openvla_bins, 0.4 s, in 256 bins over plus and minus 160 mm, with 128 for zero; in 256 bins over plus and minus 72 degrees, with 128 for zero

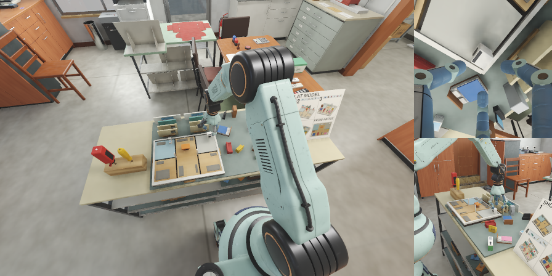R 26 -53 852, -1 53 85, -26 -82 51, 55, tips 0 -35 147, 31 18 147, -31 17 147. Base. Camera 774, 0 -56 -83

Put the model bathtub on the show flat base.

214 110 140 127 126 124 100 128 128 128 128 128 128 128 128 128 128 128 128
